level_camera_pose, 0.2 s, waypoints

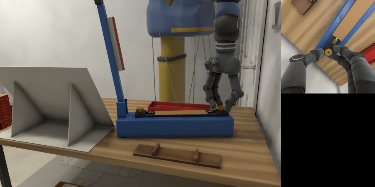R 271 246 714, 0 100 0, -46 -1 89, 26, tips 0 -25 177, 15 24 178, -15 23 178. Base. Camera 356, -1 27 96, 100 4 0
R568562429500600500454499589026t500500500i500500500m500500500 B500500500

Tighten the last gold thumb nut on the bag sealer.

R568562429500600500422500563025i500501500
